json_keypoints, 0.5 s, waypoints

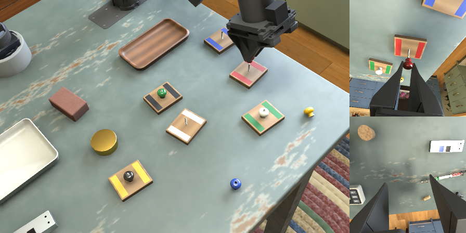R 398 -293 116, -8 3 -100, 0 100 3, 75. L 423 300 56, 34 -3 -94, 6 100 -1, 17. Camera 708 -130 586, -45 36 -82, 72 69 -9
{"right": {"points": [408.5, -296.7, 235.6, 398.5, -340.2, 114.5, 398.3, -245.2, 117.7]}, "left": {"points": [381.9, 303.5, 168.7, 424.2, 318.4, 55.9, 421.9, 281.8, 56.2]}}

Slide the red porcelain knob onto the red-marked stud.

{"left": {"points": [383.8, 303.5, 163.1, 424.1, 313.3, 49.7, 422.5, 286.8, 49.9]}}
